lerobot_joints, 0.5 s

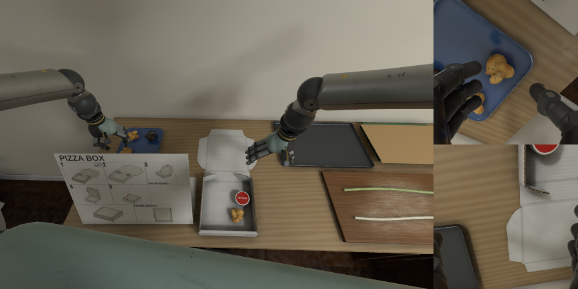R joints 105 29 -126 105 -54 7 67, 505 -131 161, -1 10 -99, -12 99 10, 126, tips 0 -82 141, 23 81 143, 0 81 143, -23 81 143. L joints 98 63 -126 82 -61 7 57, 512 506 113, 1 0 -100, -60 80 -1, 54, tips 0 37 145, 23 -35 147, 0 -35 147, -23 -36 147. Torso joints 932. Base. Head 9 54. Camera 128 13 748, 57 9 -82, 15 -99 0
{"right_j1.pos": 104.9, "right_j2.pos": 28.7, "right_j3.pos": -125.6, "right_j4.pos": 105.0, "right_j5.pos": -53.8, "right_j6.pos": 7.4, "right_j7.pos": 67.3, "right_grip.pos": 100, "right_thumb_x.pos": 0.0, "right_thumb_y.pos": -82.4, "right_thumb_z.pos": 141.1, "right_index_x.pos": 23.0, "right_index_y.pos": 81.1, "right_index_z.pos": 142.7, "right_middle_x.pos": 0.0, "right_middle_y.pos": 81.1, "right_middle_z.pos": 142.7, "right_ring_x.pos": -23.0, "right_ring_y.pos": 81.1, "right_ring_z.pos": 142.7, "left_j1.pos": 97.8, "left_j2.pos": 62.9, "left_j3.pos": -125.9, "left_j4.pos": 81.8, "left_j5.pos": -61.0, "left_j6.pos": 7.1, "left_j7.pos": 56.9, "left_grip.pos": 43, "left_thumb_x.pos": 0.0, "left_thumb_y.pos": 37.0, "left_thumb_z.pos": 144.7, "left_index_x.pos": 23.0, "left_index_y.pos": -35.2, "left_index_z.pos": 146.6, "left_middle_x.pos": 0.0, "left_middle_y.pos": -35.2, "left_middle_z.pos": 146.6, "left_ring_x.pos": -23.0, "left_ring_y.pos": -35.6, "left_ring_z.pos": 146.7, "t1.pos": 931.7, "forward.pos": 0.0, "left.pos": 0.0, "turn_left.pos": 0.0, "pan.pos": 8.6, "tilt.pos": 54.4}

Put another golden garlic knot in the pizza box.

{"right_j1.pos": 105.0, "right_j2.pos": 28.7, "right_j3.pos": -125.6, "right_j4.pos": 105.1, "right_j5.pos": -53.8, "right_j6.pos": 7.4, "right_j7.pos": 67.3, "right_grip.pos": 100, "right_thumb_x.pos": 0.0, "right_thumb_y.pos": -82.5, "right_thumb_z.pos": 140.8, "right_index_x.pos": 23.0, "right_index_y.pos": 80.7, "right_index_z.pos": 142.4, "right_middle_x.pos": 0.0, "right_middle_y.pos": 80.7, "right_middle_z.pos": 142.4, "right_ring_x.pos": -23.0, "right_ring_y.pos": 80.7, "right_ring_z.pos": 142.4, "left_j1.pos": 92.3, "left_j2.pos": 58.6, "left_j3.pos": -125.4, "left_j4.pos": 75.3, "left_j5.pos": -57.3, "left_j6.pos": 8.5, "left_j7.pos": 36.5, "left_grip.pos": 54, "left_thumb_x.pos": 0.0, "left_thumb_y.pos": 44.0, "left_thumb_z.pos": 144.7, "left_index_x.pos": 23.0, "left_index_y.pos": -42.2, "left_index_z.pos": 146.5, "left_middle_x.pos": 0.0, "left_middle_y.pos": -42.1, "left_middle_z.pos": 146.6, "left_ring_x.pos": -23.0, "left_ring_y.pos": -41.8, "left_ring_z.pos": 146.7, "t1.pos": 931.4, "forward.pos": 0.2, "left.pos": 0.0, "turn_left.pos": 0.0, "pan.pos": 8.6, "tilt.pos": 54.4}
